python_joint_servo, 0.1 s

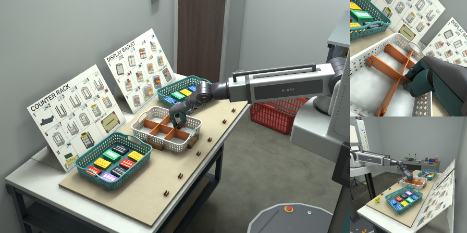R joints -35 79 50 -20 -45 35, 584 335 61, 1 2 -100, 99 17 1, 0, tips 15 40 121, 23 53 121, 6 54 122, -8 29 64, -17 31 56. Torso joints 704. Base. Camera -383 1494 1139, 53 -63 -56, -76 -65 1
arm.servo_j([-0.608, 1.373, 0.050, -0.352, -0.792, 0.615])
arm.gripper.move(0.000)
arm.move_thumb(0.015, 0.040, 0.121)
arm.move_index(0.023, 0.053, 0.121)
arm.move_middle(0.006, 0.054, 0.122)
arm.move_ring(-0.008, 0.029, 0.064)
arm.move_little(-0.017, 0.031, 0.056)
torso.move(0.704)
base.move(0.000, 0.000, 0.000)

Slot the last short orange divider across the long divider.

arm.servo_j([-0.607, 1.363, 0.050, -0.354, -0.782, 0.619])
arm.move_thumb(0.017, 0.052, 0.115)
arm.move_index(0.022, 0.048, 0.119)
arm.move_middle(0.005, 0.047, 0.120)
arm.move_ring(-0.008, 0.029, 0.062)
arm.move_little(-0.016, 0.031, 0.057)
